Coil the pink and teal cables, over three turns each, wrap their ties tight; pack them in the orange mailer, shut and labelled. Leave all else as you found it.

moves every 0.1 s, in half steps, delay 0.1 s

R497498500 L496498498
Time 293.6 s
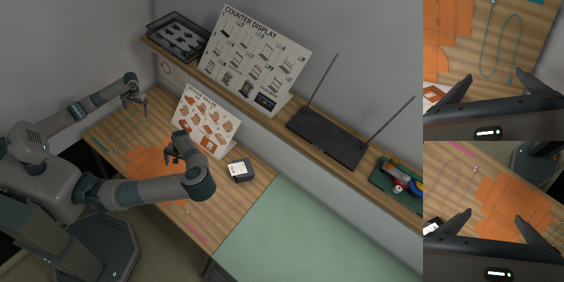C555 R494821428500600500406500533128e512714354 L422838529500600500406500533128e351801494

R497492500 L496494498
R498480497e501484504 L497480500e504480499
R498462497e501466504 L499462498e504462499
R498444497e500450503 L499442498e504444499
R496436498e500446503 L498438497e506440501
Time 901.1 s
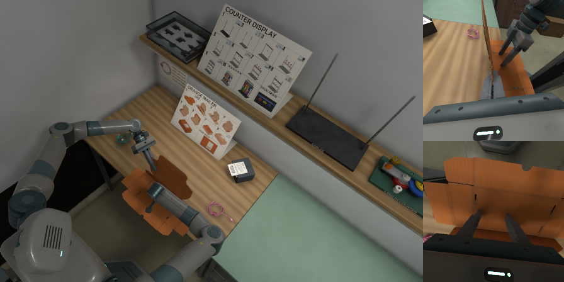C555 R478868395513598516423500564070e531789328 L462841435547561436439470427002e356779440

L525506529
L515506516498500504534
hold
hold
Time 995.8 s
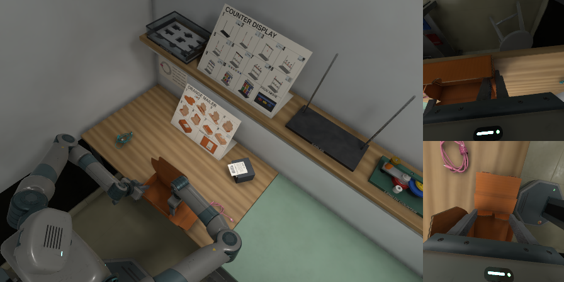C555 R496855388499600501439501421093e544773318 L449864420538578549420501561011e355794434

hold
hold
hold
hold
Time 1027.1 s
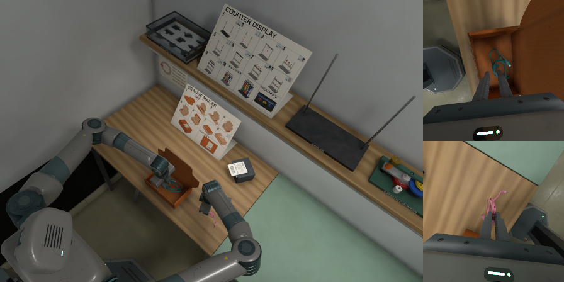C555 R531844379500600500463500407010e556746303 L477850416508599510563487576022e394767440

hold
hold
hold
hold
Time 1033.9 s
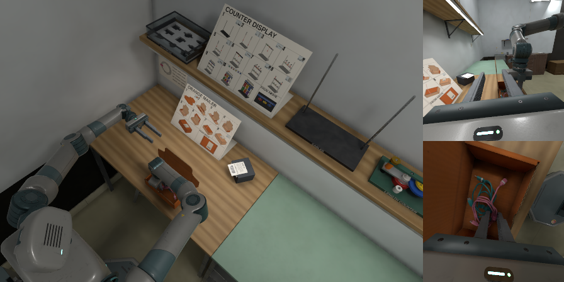C555 R471865421505600506448508415022e512766351 L461811465577500436436491423050e367793435

R500492497
R500484497
R500472497
R500460497
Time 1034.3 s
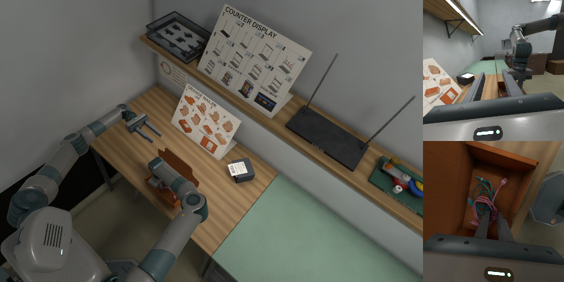C555 R471864421505600506448508415022e512765351 L461811465577500436436491423050e367793435

R500446497
R501438494502504499508
R512432483512526496500e530446487
R525430468524550492500
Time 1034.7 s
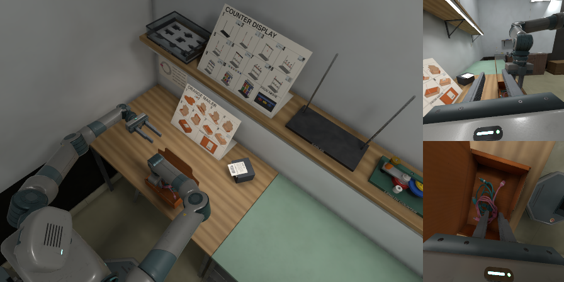C555 R471855421506600507447509416030e514760351 L461811465577500436436491423050e367793435

R537446456532568493500
R540468451536574497500
R540486451534578504500
R542494452535578509500
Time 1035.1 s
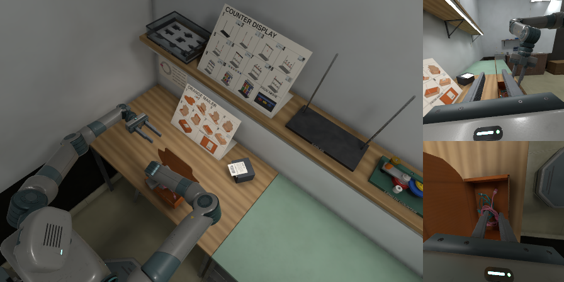C555 R477847414515596522420525445030e523752346 L461811465577500436436491423050e367793435

R542496452534578511500
R543496451534578511500e549536452
R543496451534578511500e543540454
R543496454535578513500e535544457
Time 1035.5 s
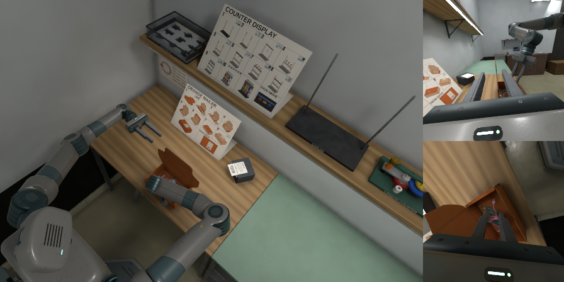C555 R484846406522592533404526493030e533756337 L461811465577500436436491423050e367793435

R540498456535576513500
R539500459537574515500
R539514465541572516500
R536528472542568515500
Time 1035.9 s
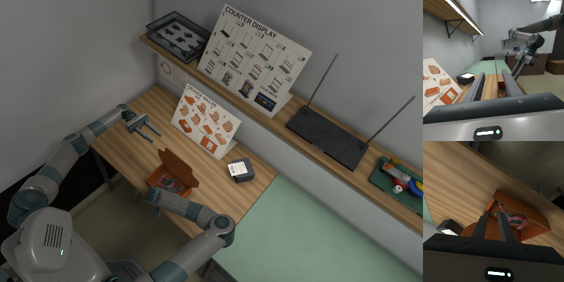C555 R491846399531586540410514540030e538764329 L461811465577500436436491423050e367793435

R531542488531546511500e505568468
R528544506518524504500
R523544520
R520544522
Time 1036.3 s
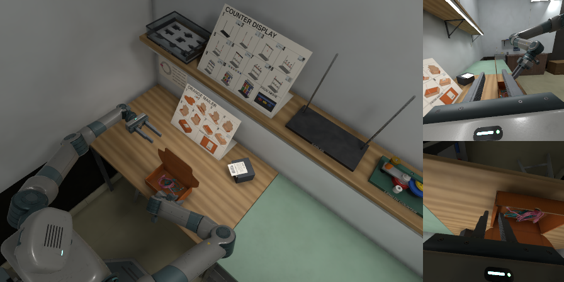C555 R496853398538581545423500564030e540776323 L461811465577500436436491423050e367793435

R519540521
R515532516
R510522510
R506512505
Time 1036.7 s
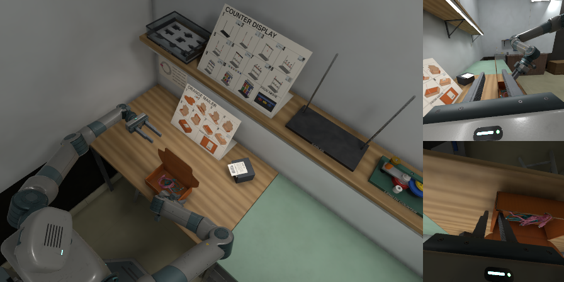C555 R499860402538581545423500564030e539780322 L461811465577500436436491423050e367793435

hold
hold
hold
R500498497500500500494
hold
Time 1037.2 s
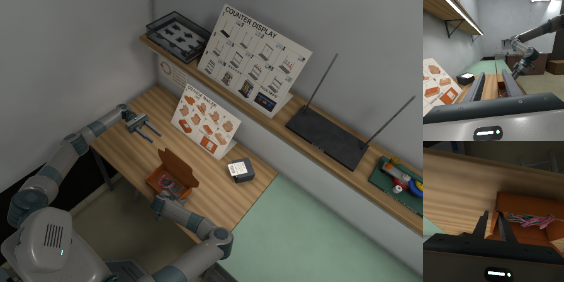C555 R500861402538581545423500564030e539781322 L461811465577500436436491423050e367793435

hold
R500498497501500502494
hold
R500498497500500500494
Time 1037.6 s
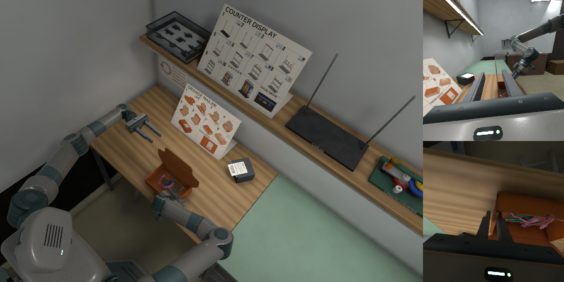C555 R500861402538581545423500564018e539781322 L461811465577500436436491423050e367793435

R500498497500500500500
R500498497500500500496
hold
R500498497500500500497
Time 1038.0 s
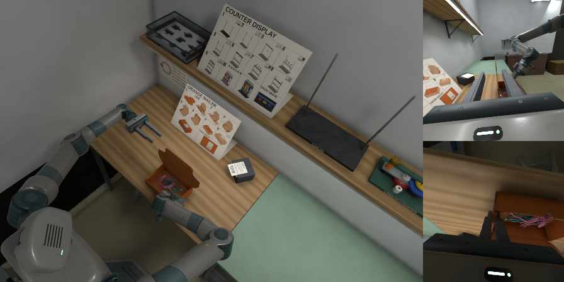C555 R500861402537581545423500564009e539781322 L461811465577500436436491423050e367793435

hold
hold
L523496467503500498495e499524488
L544496440506500495500e490546477
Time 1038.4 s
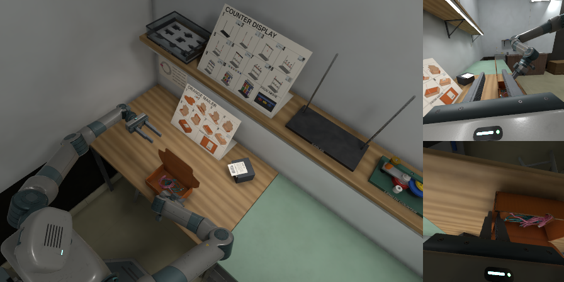C555 R500861402537581545423500564009e539781322 L461811465577500436436491423050e367793435

L567498420506500495495
L578496421
L582496426502500499496
L578496434
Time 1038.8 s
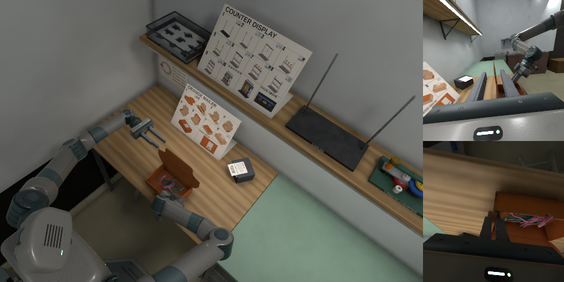C555 R500861402537581545423500564009e539781322 L470811454577500436436495423040e365800431

L557498450500500500496
L537498466
L518496481500498500496
hold
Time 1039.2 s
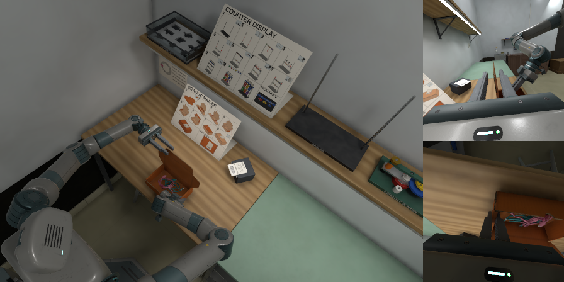C555 R500861402537581545423500564009e539781322 L481811445577500436436495423032e368804429

L501498494500500500496
hold
L500498497500500500496
hold
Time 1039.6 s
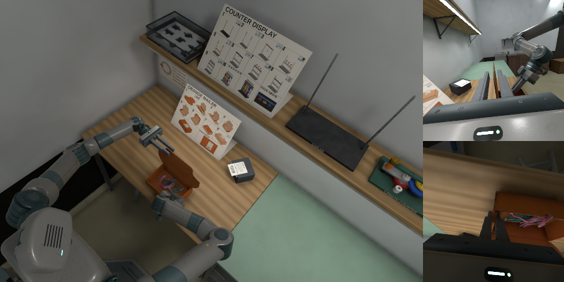C555 R500861402537581545423500564009e539781322 L482811444577500436436495423024e368804429

L500496497500500500496
hold
L499498496500500500496
L499498496
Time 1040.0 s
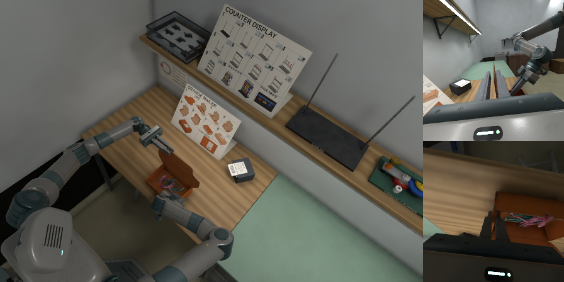C555 R500861402537581545423500564009e539781322 L482810444577500436436495423016e368804429

L499498496500500500497
hold
L500498497500500500497
hold
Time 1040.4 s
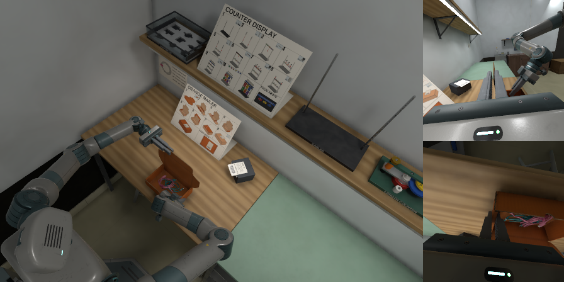C555 R500861402537581545423500564009e539781322 L482811444577500436436495423008e368805429

L500496497500500500497
hold
hold
L499496496502500499505
L499498496503500498500
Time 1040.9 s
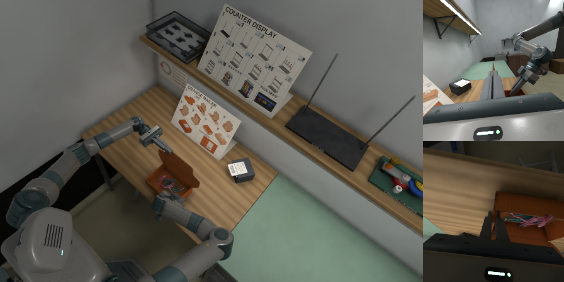C555 R500861402537581545423500564009e539781322 L482811444577500436436495423002e368805429

L492502486525500480500
L484506477556500454500e486520485
L476512466584500432500
L472520461601500419500
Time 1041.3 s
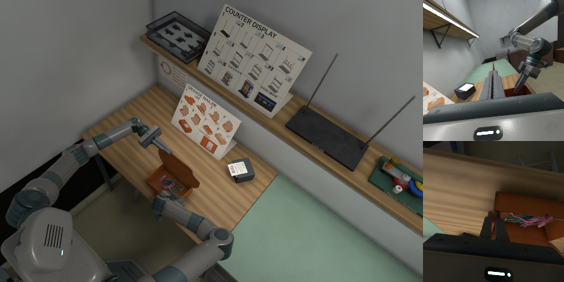C555 R500861402537581545423500564009e539781322 L481811442577500436437519424002e366806428

L473530462608500414500
L477538467610502410500
L483542475608502411500e506546462
L488546481606502412500
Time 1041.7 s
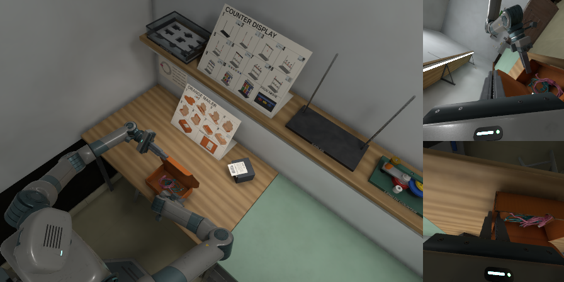C555 R500861402537581545423500564009e539781322 L476815437577500437466584458002e362814422

L494546489604502416500
L500546497601502419500
L507542502597502422500
L511536507592500426500
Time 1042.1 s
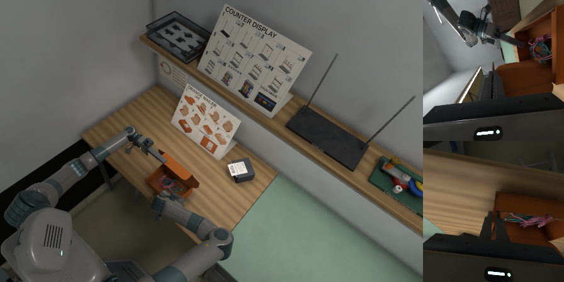C555 R500861402537581545423500564009e539781322 L475823436577500436514597517002e364821416

L513530510586500431500
L513524513578500437500e543498500
L510516510557500456500
L506506505532498475500
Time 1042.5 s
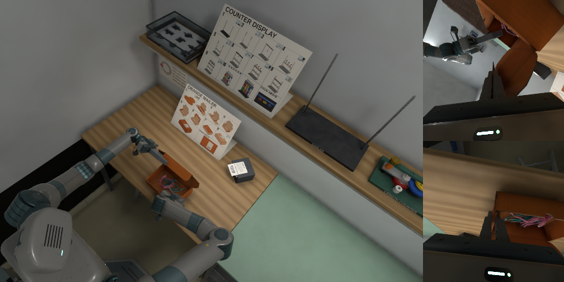C555 R500861402537581545423500564009e539781322 L477828438577500436549565558002e372823414

hold
hold
hold
L495488491470498526500
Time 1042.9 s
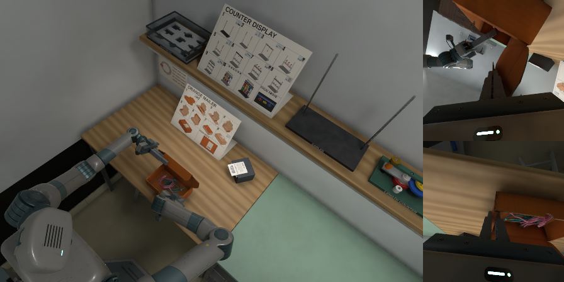C555 R500861402538581545423500564009e539781322 L477829438577500436553557563002e373823414

L488476484435500553500
L484466479408500574500
L485460481400500580500e458484515
L492456486399500581500e464474523
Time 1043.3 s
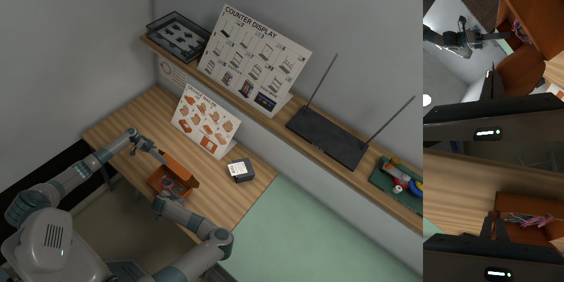C555 R500861402537581545423500564009e539781322 L476825436577500436530589536002e369823414

R499498498500500500521 L497456492400500580528
L500464497419500566500
L498472501441502548500
R497490492 L481482515467502526500
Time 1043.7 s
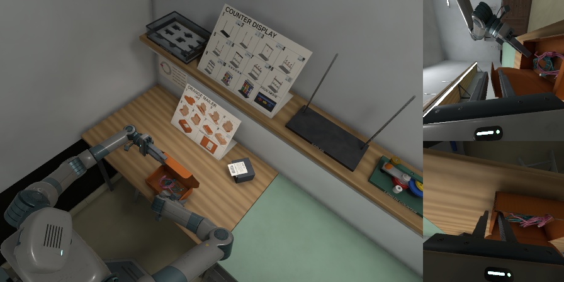C555 R500861402537581545423500564030e539781322 L475819436577500437486598483030e362819418

R492478486 L458486530484500512505
R483456475e506476505 L426490558
R473438465498498501510e511466504 L404492575503500500505
R475424461493490511500e529444488 L409490566525506493500
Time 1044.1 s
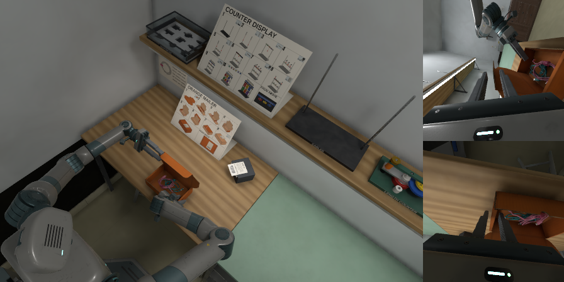C555 R498857400537581545423500564030e539780322 L467817442577500437478594473040e359816420

R482422464486476521500 L432486546552514485500
R510426467477462536500 L458484525572518479500
R533434467472452545500 L474484515581520477500
R552442469471450551500 L480490513578520480500
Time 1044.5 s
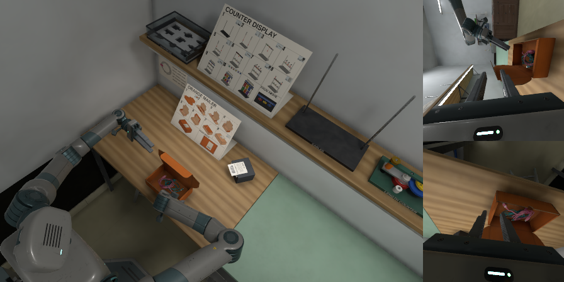C555 R496845394520589541415495552040e546769317 L455815451573512433486599503040e357808426

R555446473474450551500 L484492515574518481500e496460524
R552444482482448545500 L487498515574518481500
R548440490494442535500 L491500517575518479500
R545438503510434523500 L495502516577522478500
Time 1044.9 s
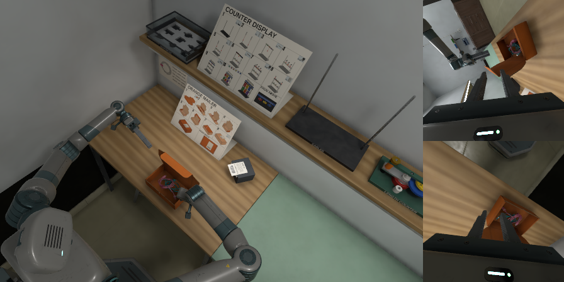C555 R505836390483595528407476526040e557756299 L453814454569534436501588547040e355802430

R544438514526430510500 L499504516575530479500
R544444527538428503500 L505508514575538482500
R541454536544428498500 L510514513573546486500
R539468543548428496500 L516518511570550489500
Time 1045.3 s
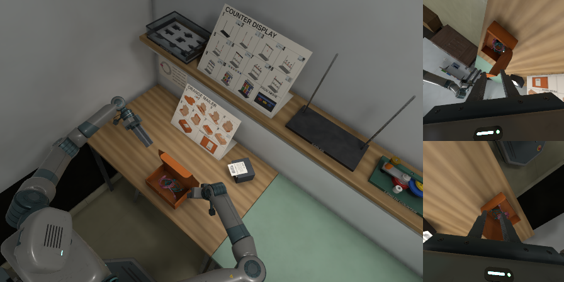C555 R513826393465588531407469483040e560756291 L453816457563553443522558579040e355798432

R535480551547428492500e491536515 L521522511568552490500
R534492560546430487500e485536532 L526526510568552490500
R531500569548430483500e478536550 L533530510570552489500
R516516566539444485500 L537538502558542490500
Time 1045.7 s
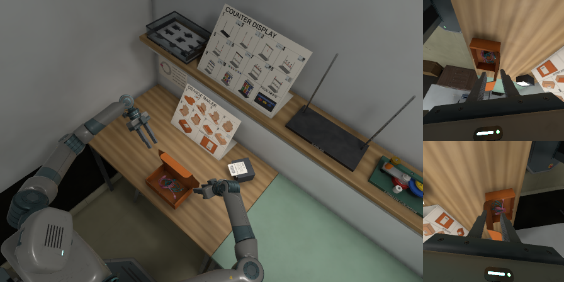C555 R520823402455581536423484439040e559762292 L457820460551571451551521583040e362793435

R492540555525466490500 L542552485536526495500
R472556539511486494494 L539558472514510499496
R464558528 L534558466
R469544522502500499496 L526544472500500500496
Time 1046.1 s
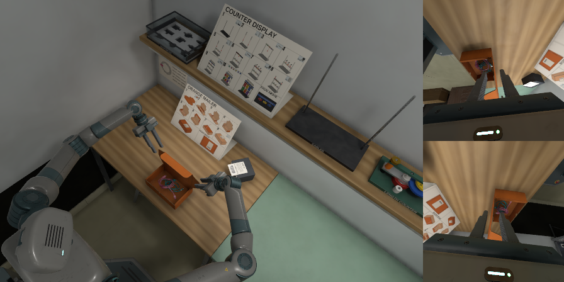C555 R519830412451579538437498423034e555769300 L464829458546579459564502577036e367795434

R479530512 L518530481500500500496
R488516507 L511516489500500500495
hold
hold
